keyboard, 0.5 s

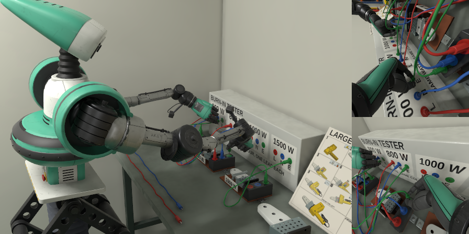R 215 665 1476, -48 74 48, 76 8 64, 1, tips 14 34 124, 16 57 126, 7 44 68, -10 41 61, -22 40 55. L 169 639 1708, 65 60 47, -50 -14 86, 1, tips 13 -34 125, 16 -57 127, 7 -44 68, -10 -41 60, -22 -41 55. Base. Camera 1559, -1 34 94, 100 2 0

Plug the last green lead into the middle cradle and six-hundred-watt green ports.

R> f10 s1 x1 L> d10 f1 w5 x1
